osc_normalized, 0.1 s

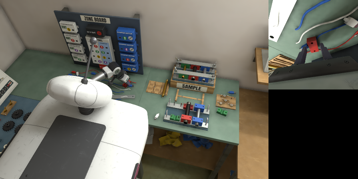R 765 114 882, 34 -13 -93, 36 93 0, 46. Base. Camera -185 -329 2034, 60 24 -76, 29 -95 -8

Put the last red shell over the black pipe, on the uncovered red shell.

[0.000, 0.000, -0.003, 0.000, 0.000, 0.000, 0.17, 0.000, 0.000, 0.000]
